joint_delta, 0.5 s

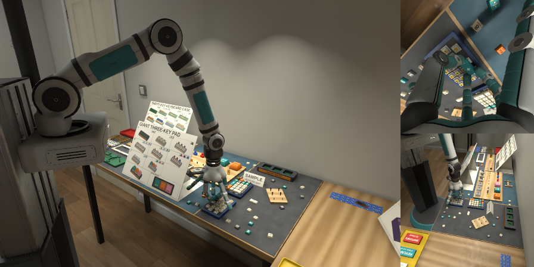R joints -4 58 103 0 19 -29, 546 34 50, -1 0 -100, 84 54 0, 29, tips 0 -21 147, 109 -35 133, 14 19 146, -13 18 147, -109 -36 133. Torso joints 872. Base. Camera 255 -787 644, 26 90 -34, 96 -29 -2

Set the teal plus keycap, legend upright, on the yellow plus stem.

R503505499508493490497t500501500i502500498m499500500r501499499l497500497 B500500500
